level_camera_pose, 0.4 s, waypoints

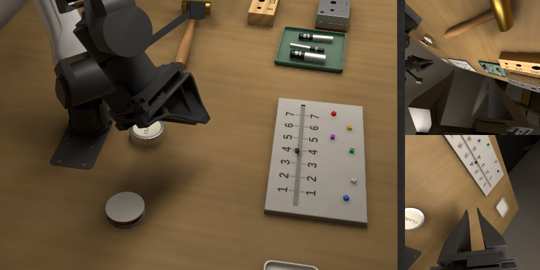R -11 515 598, 53 82 -22, 64 -56 -53, 20. L 21 501 1018, 25 64 -73, 78 31 54, 75. Camera 624, -1 68 73, 100 1 0
R497629399553582478564444447020 L505625505525564427578531554075

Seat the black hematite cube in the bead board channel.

R510630403550586489585449490020
